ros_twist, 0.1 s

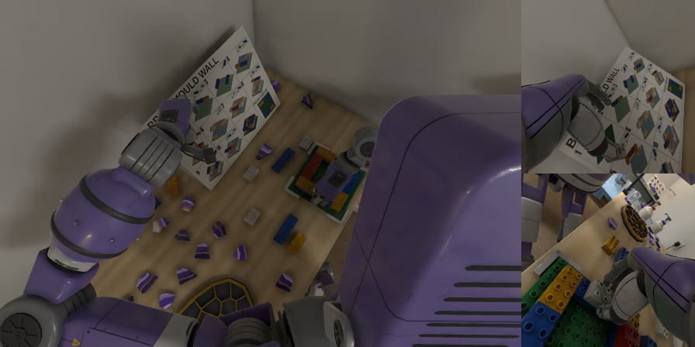R 348 -95 44, 15 14 -98, -64 77 1, 25, tips 15 25 124, 24 65 125, 6 66 125, -10 43 56. L 534 209 278, 25 -4 -97, -95 17 -26, 71, tips 15 -4 124, 24 -90 125, 6 -90 126, -10 -40 66. Base. Camera 197 125 769, 35 -7 -94, -27 -96 -2

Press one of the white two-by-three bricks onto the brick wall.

right_twist: {linear: {x: -0.003, y: 0.005, z: 0.002}, angular: {x: 0.00, y: 0.00, z: 0.00}}
right_gripper: {position: 0.010}
right_thumb: {thumb_x: -0.033, thumb_y: -0.171, thumb_z: 0.085}
right_index: {index_x: 0.012, index_y: 0.097, index_z: 0.045}
right_middle: {middle_x: 0.010, middle_y: 0.087, middle_z: 0.048}
right_ring: {ring_x: 0.000, ring_y: 0.000, ring_z: 0.000}
left_twist: {linear: {x: 0.000, y: 0.000, z: 0.000}, angular: {x: 0.00, y: 0.00, z: 0.00}}
left_gripper: {position: 0.071}
left_thumb: {thumb_x: 0.000, thumb_y: 0.000, thumb_z: 0.000}
left_index: {index_x: 0.000, index_y: 0.000, index_z: 0.000}
left_middle: {middle_x: 0.000, middle_y: 0.000, middle_z: 0.000}
left_ring: {ring_x: 0.000, ring_y: 0.000, ring_z: 0.000}
cmd_vel: {linear: {x: 0.000, y: 0.000}, angular: {z: 0.00}}
